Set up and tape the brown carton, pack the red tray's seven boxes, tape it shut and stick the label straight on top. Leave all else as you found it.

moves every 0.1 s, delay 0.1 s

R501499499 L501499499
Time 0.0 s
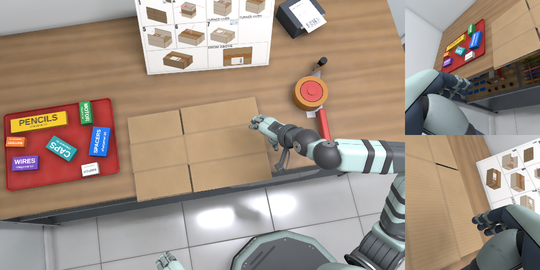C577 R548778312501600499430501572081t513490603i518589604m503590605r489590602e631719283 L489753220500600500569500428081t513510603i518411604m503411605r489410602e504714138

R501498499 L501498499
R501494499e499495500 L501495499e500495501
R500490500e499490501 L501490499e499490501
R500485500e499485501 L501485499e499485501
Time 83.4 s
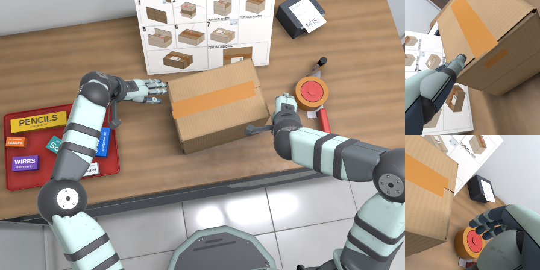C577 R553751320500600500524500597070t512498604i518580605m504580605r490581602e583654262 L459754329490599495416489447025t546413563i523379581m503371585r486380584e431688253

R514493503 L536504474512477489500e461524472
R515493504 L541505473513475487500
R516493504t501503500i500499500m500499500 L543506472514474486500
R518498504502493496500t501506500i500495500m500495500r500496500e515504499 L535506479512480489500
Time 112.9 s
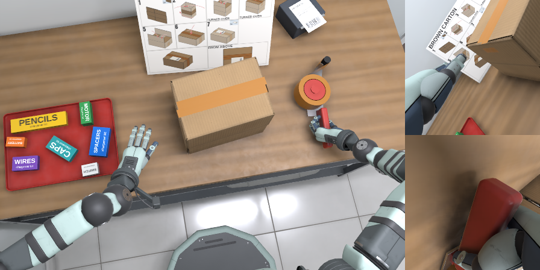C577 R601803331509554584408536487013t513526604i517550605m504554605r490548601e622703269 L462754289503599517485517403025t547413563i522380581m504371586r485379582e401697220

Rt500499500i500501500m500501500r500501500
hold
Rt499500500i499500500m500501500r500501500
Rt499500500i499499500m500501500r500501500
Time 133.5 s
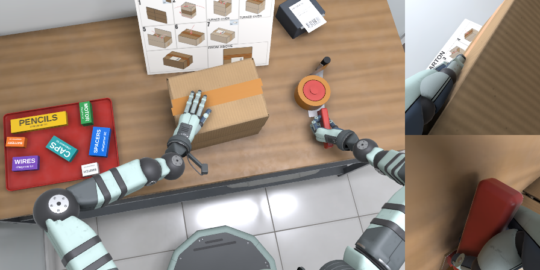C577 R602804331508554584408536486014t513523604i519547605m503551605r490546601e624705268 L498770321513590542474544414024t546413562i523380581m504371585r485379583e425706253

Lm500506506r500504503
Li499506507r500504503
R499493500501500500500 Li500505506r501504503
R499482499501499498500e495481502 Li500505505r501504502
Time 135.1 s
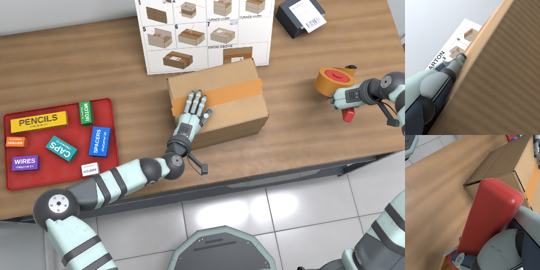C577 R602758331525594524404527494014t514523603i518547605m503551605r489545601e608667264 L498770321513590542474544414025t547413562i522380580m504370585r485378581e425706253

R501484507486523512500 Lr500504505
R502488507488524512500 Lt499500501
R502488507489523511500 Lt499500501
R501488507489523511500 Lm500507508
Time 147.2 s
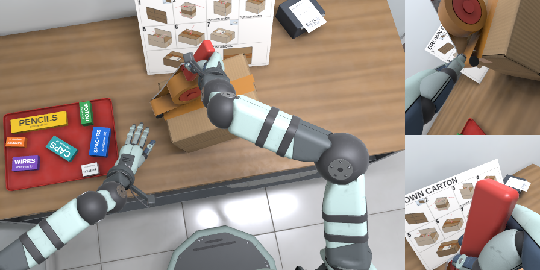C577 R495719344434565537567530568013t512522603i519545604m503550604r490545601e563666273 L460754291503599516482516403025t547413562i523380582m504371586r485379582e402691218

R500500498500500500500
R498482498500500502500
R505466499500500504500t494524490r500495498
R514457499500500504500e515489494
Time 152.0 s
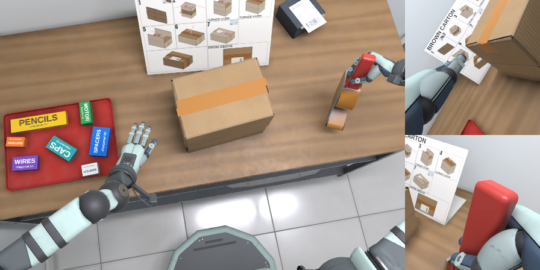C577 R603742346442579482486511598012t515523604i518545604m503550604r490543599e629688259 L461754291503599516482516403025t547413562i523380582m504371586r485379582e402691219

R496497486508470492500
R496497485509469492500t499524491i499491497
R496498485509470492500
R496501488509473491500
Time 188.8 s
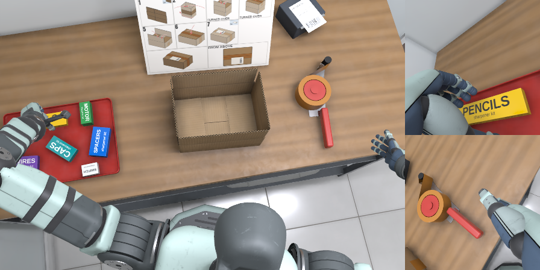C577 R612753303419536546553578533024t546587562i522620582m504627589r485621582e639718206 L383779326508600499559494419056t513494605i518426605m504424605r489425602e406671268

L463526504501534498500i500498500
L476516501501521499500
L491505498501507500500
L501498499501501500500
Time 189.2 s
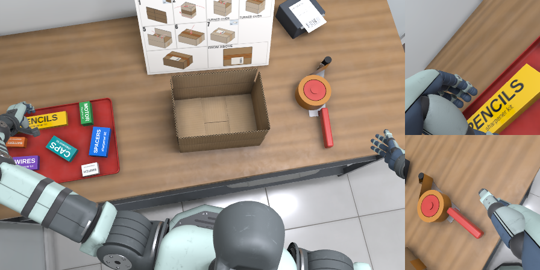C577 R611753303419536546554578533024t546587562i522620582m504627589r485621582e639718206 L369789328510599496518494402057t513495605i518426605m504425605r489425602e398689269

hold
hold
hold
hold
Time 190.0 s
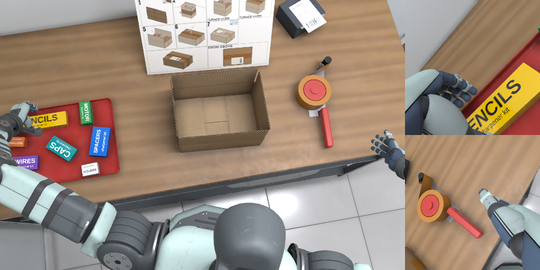C577 R612753303419536546554578533024t546587562i522620582m504627588r485621582e639718206 L370794330510599496518494402061t513497605i518424605m504424605r489424602e397694270

L500516499
L500514498
L501508498
hold
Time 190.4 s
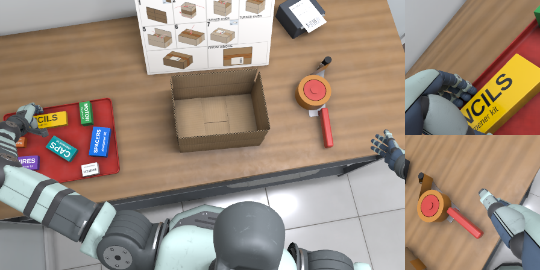C577 R612753303419536546554578533024t546587562i522620582m504627588r485621582e639718206 L370802331510599496518495402062t513498605i518424605m504423605r489423602e395701270

Lm499500500
Li500501500m500502500r500502500
Lt500497500i500505500m500505500r500506500
Lt500493500i500508500m500508501r500509500
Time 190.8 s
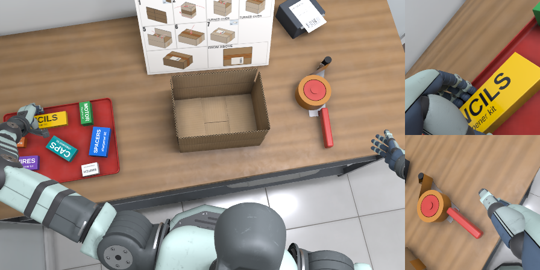C577 R612753303419536546553578533024t546587562i522620582m504627588r485621582e639718206 L370803332509600497518495402061t513498605i518424605m503424605r489424602e395702270

Lt500490500i500510500m500511501r500511500
Lt500490500i500511500m500512500r500511500
Lt500491500i500505500m500511500r500505500
Lt500503500i499500500m500505500r500499500
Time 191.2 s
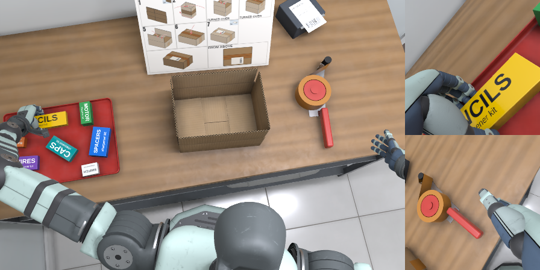C577 R612753303419536546554578533024t546587562i522620582m504627588r485621582e639718206 L370803332509600497518495402043t513491605i518435606m504435605r489436602e395702270

Lt500496499i500502499m500500499r501500500
Lt500490499i500506499m500501499
Lt501484498i500508499m500502499r500502500
Lm500503500
Lt501485498i500509499m500505500r500502500
Rm500502497 L500500499t500485498
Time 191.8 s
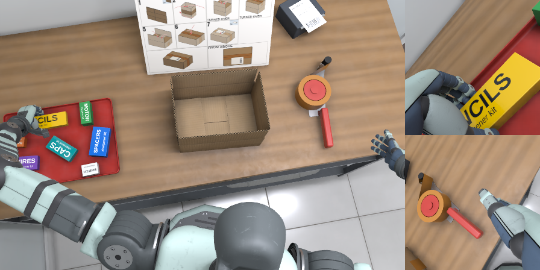C577 R612753303419536546553578533024t546587562i522620582m504627588r485621582e639718206 L370803331509599497518495402042t513490605i518436605m503435605r489435602e395702270

Li500510498
Lr500502500
L501498498
Rm500502497 L503489499
L506479500
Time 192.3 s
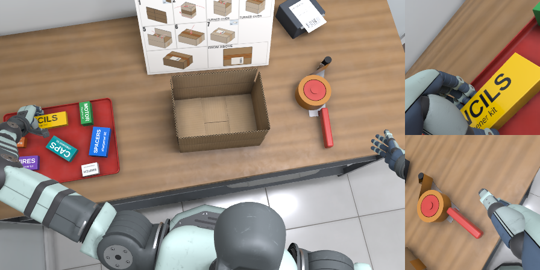C577 R612753303419536546553578533024t546587562i522620582m504627588r485621582e639718206 L370803331510599497518495402041t513490605i518436605m503436605r490436602e395702270

L507473500
L510471499
L521468500499501500500
L533466501499502500500
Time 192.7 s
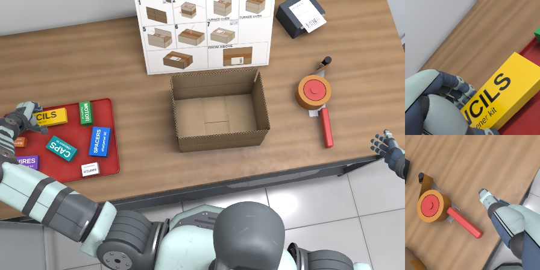C577 R612753303419536546554578533024t546587562i522620582m504627589r485621582e639718206 L373794332510599497518495402041t513490605i518436605m503436606r490436602e398691271

L538465501498502500500e519460502
L540465501498502499500
L540464501498503499500i499509499r500503499
L540465501498503500500e533463507
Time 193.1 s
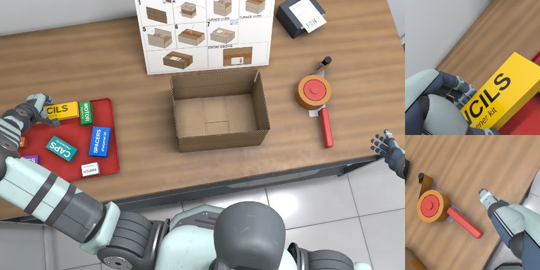C577 R612753303419536546554578533024t546587562i522620582m504627589r485621582e639718206 L388778332510599494515493401041t513490605i518436605m503436606r490436602e406674272

L544472502498503500500e536468509
L549479502498503499500
L552482502498502499500
L551481502498502499500
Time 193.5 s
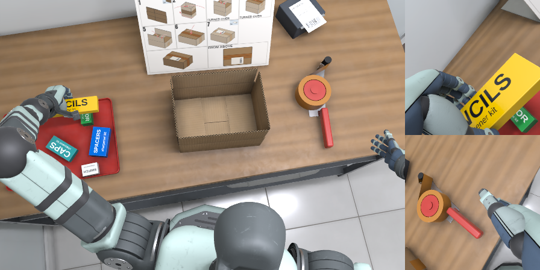C577 R612753303419536546553578533024t546587562i522620582m504627589r485621582e639718206 L408766333510599491511490401041t513490605i517436606m503436606r489436602e419660274

L551482502498503499500
L551482502498503500500
L551483502498502500500
L551484502498502499500
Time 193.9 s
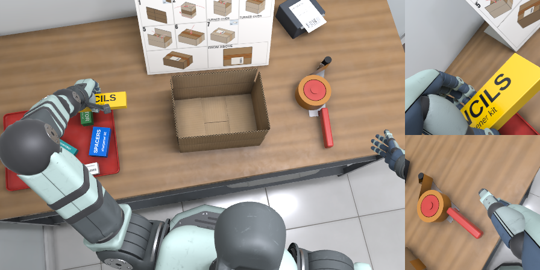C577 R612753303419536546554578533024t546587562i522620582m504627589r485621582e639718206 L430759334509599487508486401041t513490605i517436606m503436606r489436602e433652274

L551485502498503499500
L550485502498503499500
L551486501498502499500
L552486502499502500500
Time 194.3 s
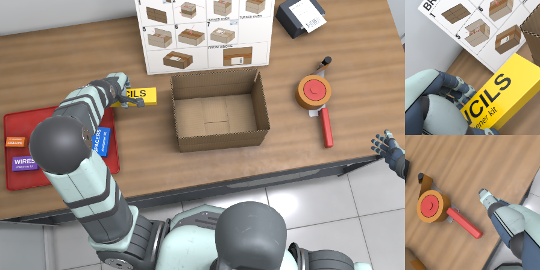C577 R612753303419536546553578533024t546587562i522620582m504627589r485621582e639718206 L452753335509598484504483402041t513490605i517436606m503436606r489436602e447646274

L558490503499502500500
L565495505499502499500e537501505
L569498505e535505507
L568498505499501499500e537507506
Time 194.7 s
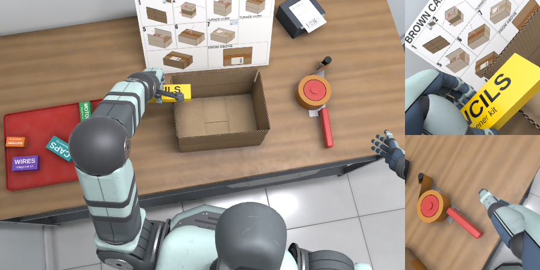C577 R612753303419536546553578533024t546587562i522620582m504627588r485621582e639718206 L477749336509598481501481402041t513490605i517436606m503436606r489436602e463645274

L568497504499502500500e539509505
L565500504
L551515503
L534533502500500499500
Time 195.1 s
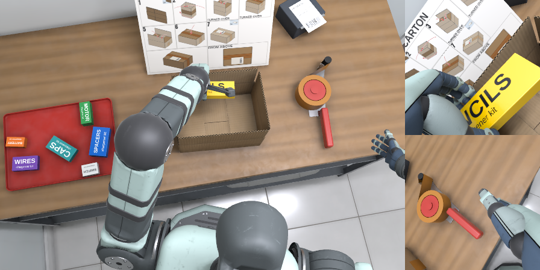C577 R612753303419536546553578533024t546587562i522620582m504627588r485621582e639718206 L503748338508598480499480402041t513490605i517436606m503436606r489436602e479648276

L515547501e516529528
L503554500e506533533
L497556500e502537534
L497557499e506541531
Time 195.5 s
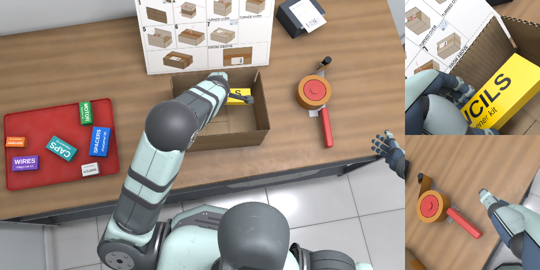C577 R612753303419536546553578533024t546587562i522620582m504627588r485621582e639718206 L516767339509597479499479402041t513490605i517436606m503436606r489436602e487660286

L499556499e508544527
L499554499e502545526
L498540499e499536519
L498525499e500523510
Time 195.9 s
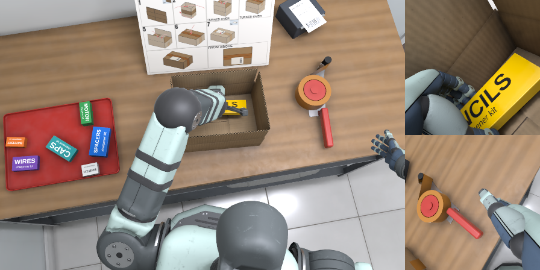C577 R612753303419536546553578533024t546587562i522620582m504627588r485621582e639718206 L516789339509597479499479402041t513490605i517436606m503436606r489436602e488678299

L498517499
L499514499
L499509499
hold
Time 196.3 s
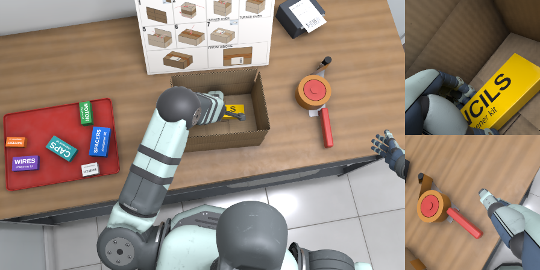C577 R612753303419536546553578533024t546587562i522620582m504627588r485621582e639718206 L516800339509597479499479402041t513490605i517436606m503436606r489436602e489686302

hold
Lt499489499i500507499m500503499r500501500
Lt500496500i500502500m500501500
Rm500502497 Lt500501500i500499500m500499500r500499500
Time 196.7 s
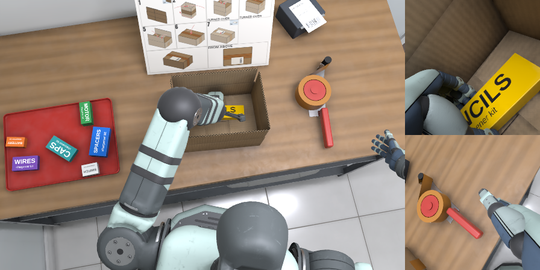C577 R612753303419536546553578533024t546587562i522620582m504627588r485621582e639718206 L516802339509597480499480402041t513490605i517437606m503436605r489436602e489687302

hold
Li500499500m500499500r500499500
Lt500501500i500499500m500499500r500498500
Rm500502497 Lt500502500i500497500m500497500r500496500
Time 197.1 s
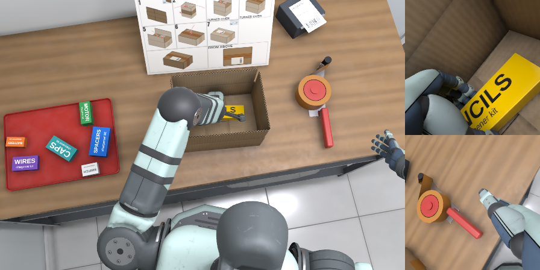C577 R612753303419536546553578533024t546587562i522620582m504627588r485621582e639718206 L516802339509597480499480402045t513492605i517435606m503435606r489435602e489687302

Lt500506500i500492500m500492500r500492500
Lt500507500i500491500m500492500r500492500
Lt500503500i500494500
L499496499t500499500m500496500
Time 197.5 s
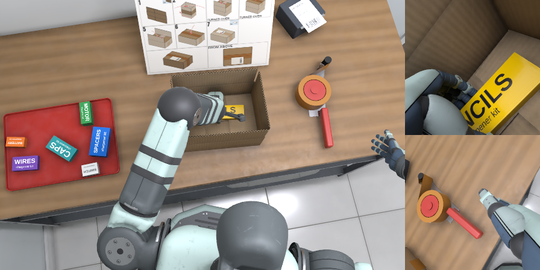C577 R612753303419536546553578533024t546587562i522620582m504627589r485621582e639718206 L516802339509597479499479402058t513498605i517427606m503428606r489427602e489687302

L499480499t500497500
L499461499
L499450499
L499447499m500500499
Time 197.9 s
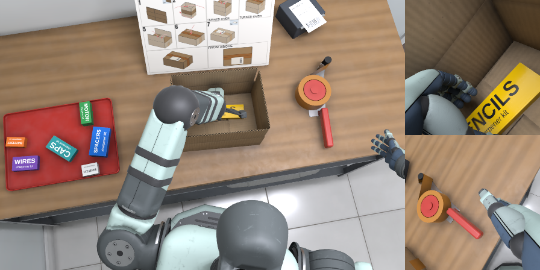C577 R612753303419536546553578533024t546587562i522620582m504627589r485621582e639718206 L516794339509598480499480402058t513496605i517426606m503425606r489426602e487680300

L499446499
L499446499m500501500
L499446499
L497447499
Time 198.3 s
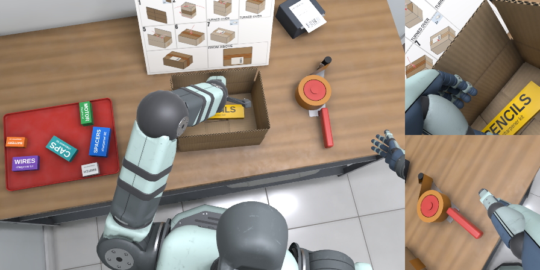C577 R612753303419536546553578533024t546587562i522620582m504627589r485621582e639718206 L516768339509598480499480402057t513496605i517426606m503426605r489426602e483663291

L487455498
L473466497t500502500i500497500m500497500r500497500
L453481496500496500500t500506500i500494500m500494500r500493500
L437493495500492500500t500506500i500494500m500493500r500493500
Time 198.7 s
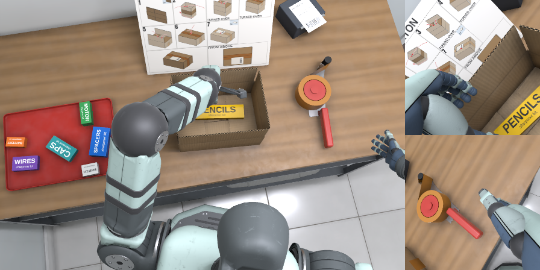C577 R612753303419536546553578533024t546587562i522620582m504627589r485621582e639718206 L511752339509598480499480402058t513496605i517425606m503425605r489425602e475651281

L429498494501490500500t500505500
L428498493501490499500
L429498493501490499500
L432500493501489500500
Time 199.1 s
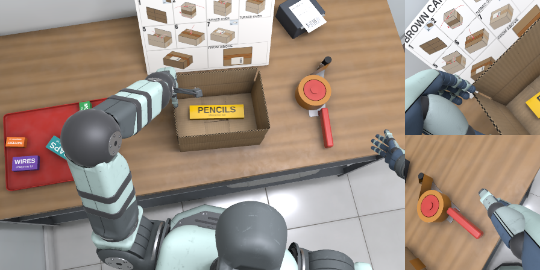C577 R612753303419536546553578533024t546587562i522620582m504627589r485621582e639718206 L479749336513598483514481403071t513503605i518419606m503419605r489419602e457647276

L443508492502483500500
L456516492503477500500
L462520493503474500500
L464521492503473500500
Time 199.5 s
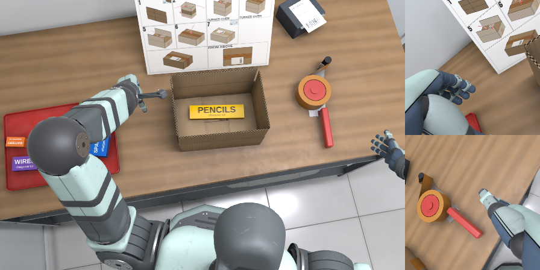C577 R612753303419536546553578533024t546587562i522620582m504627589r485621582e639718206 L456754334517598490540484410071t513503605i518419606m503419605r489418602e445647274

L466523490503474501500
L469525489503475502500
L471525489503475502500
L472525489503475501500
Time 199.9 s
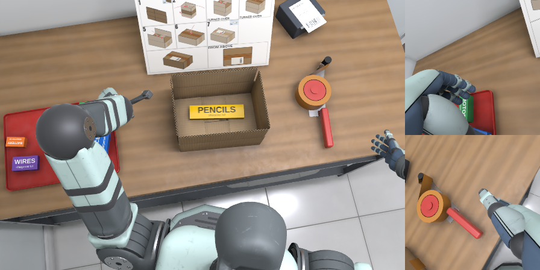C577 R612753303419536546553578533024t546587562i522620582m504627588r485621582e639718206 L443764330518598501571488431071t513503605i518419606m503419605r489418602e445651280

L472526489503475501500
L472526487503475501500
L475527478503477502500
L478528468503480502500
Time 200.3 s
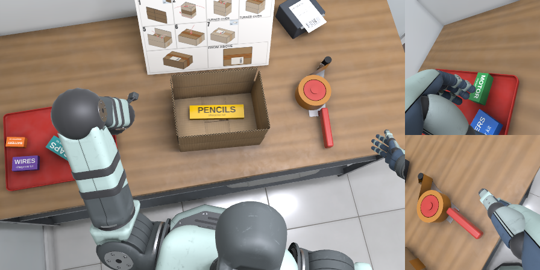C577 R612753303419536546553578533024t546587562i522620582m504627588r485621582e639718206 L431775325514598511592492461071t513503605i518419606m503419605r489418602e447660290

L480529463502481502500
L482527464502481501500
L489517477501488501500
L495506492
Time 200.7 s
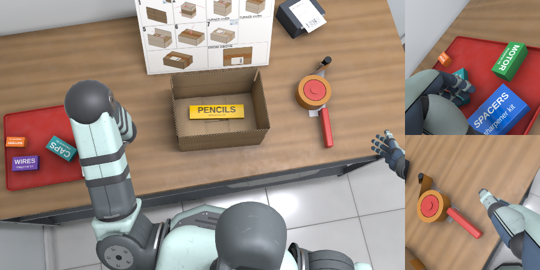C577 R612753303419536546553578533024t546587562i522620582m504627588r485621582e639718206 L423787311507598517599495488071t513503605i518419606m503419605r489418602e448671299

hold
hold
L495516505500498500500t500499500m500501500r500502500
L491530510500496500500
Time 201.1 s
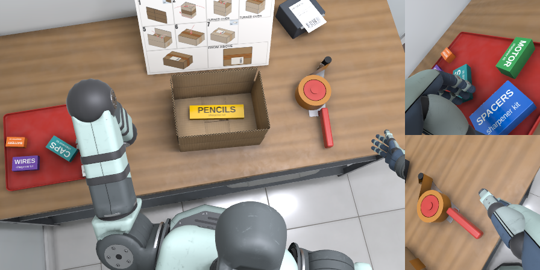C577 R612753303419536546553578533024t546587562i522620582m504627588r485621582e639718206 L423788311507598517599495489071t513503605i518419606m503419605r489418602e448673301

L492530507t500494501i500502500m500502500
L496521502t500498500
L499516499t500497500i500501500
L500514498t500503500i500499500
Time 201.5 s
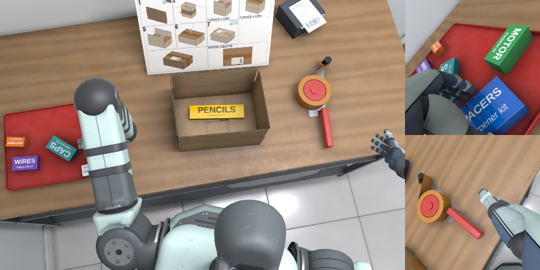C577 R612753303419536546553578533024t546587562i522620582m504627588r485621582e639718206 L420800314506598516600495493066t513499605i517421606m503420605r489420602e448684306

Rm500502497 L500509499t500499500i500501500m500501500
Lt500494500i500504500m500503500
Lt500487500i500507500m500504500
Lt500491500i500505500r500506500
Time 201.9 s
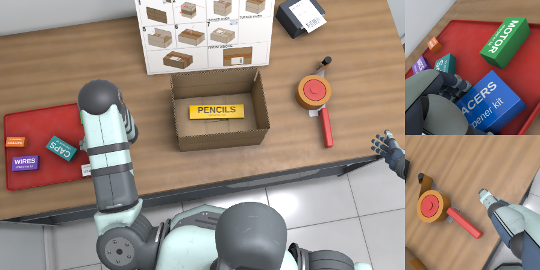C577 R612753303419536546553578533024t546587562i522620582m504627588r485621582e639718206 L420803313506598517600495493064t513498605i517422606m503421605r489420602e448689307

Lt500490500i500506500m500506500r500508500
Lt500491499i500507500m500506500r500508500
Lm500504500r500504500
Lt500489499i500508500m500505500r500502500
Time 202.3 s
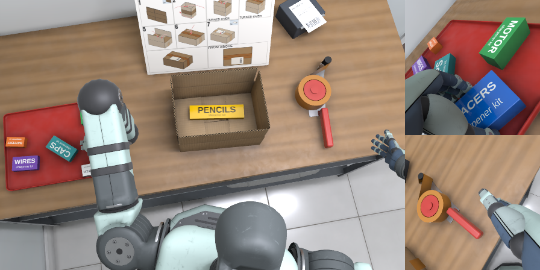C577 R612753303419536546553578533024t546587562i522620582m504627588r485621582e639718206 L420803314506598517600495493051t513490605i517427606m503426605r489427602e448689307

Lt500488498i500509499
Lm500505499
Lt500487498
hold
L499498499
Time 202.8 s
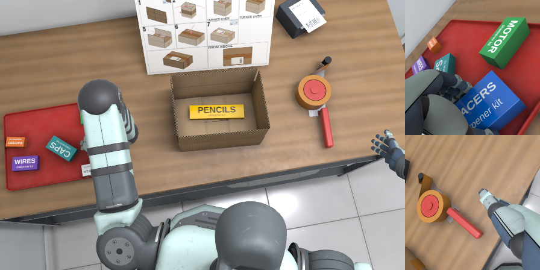C577 R612753303419536546553578533024t546587562i522620582m504627588r485621582e639718206 L420803314506598517600495493050t513491605i518428605m503428605r489427602e448689307

L500489499
L502479500
L503474501
L504472503500502500500
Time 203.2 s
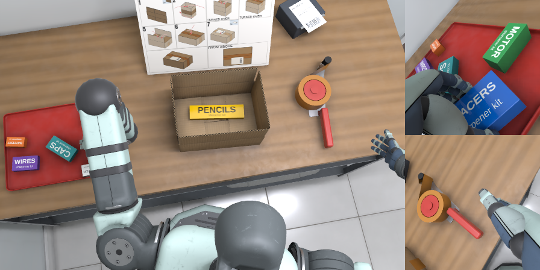C577 R612753303419536546553578533024t546587562i522620582m504627588r485621582e639718206 L421798314506598517600495493050t513491605i518428605m503428605r489427602e448684306

L510463515500512499500
L517454528500523498500e491453471
L520450533499529497500e486452463
L522451533499530497500e488459462
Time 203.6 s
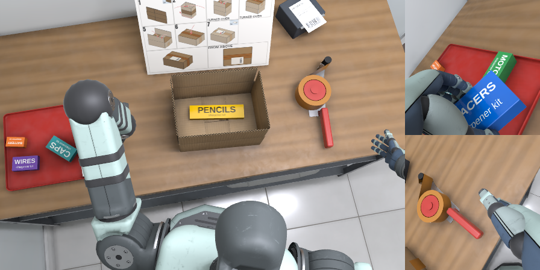C577 R612753303419536546553578533024t546587562i522620582m504627588r485621582e639718206 L426783320510598516597494475050t513491605i518428605m503428605r489427602e447668297

L528459525499530498500e493469467
L535469517498529499500e497478475
L538474513498528498500e498484479
L538474511498528498500e498486480
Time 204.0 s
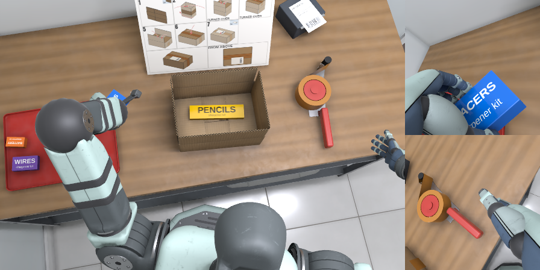C577 R612753303419536546553578533024t546587562i522620582m504627588r485621582e639718206 L438765331518598507577490437050t513491605i518428605m503428605r489427602e444653283

L538475507498528498500e498488482
L538478502498527499500e498490485
L538479500498527499500e499492487
L540480500498526499500
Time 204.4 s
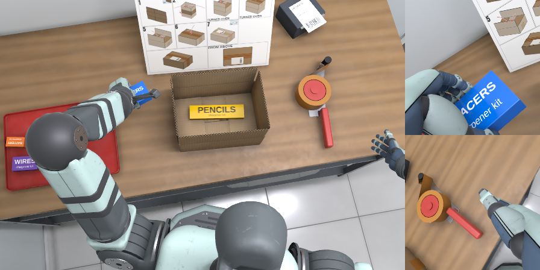C577 R612753303419536546553578533024t546587562i522620582m504627588r485621582e639718206 L453756334521598497549487414050t513491605i518428605m503428605r489427602e443648275

L549487502499519499500
L558495504499511499500
L563498505499508499500t502487499m500504500r500502500
L564498505499508499500
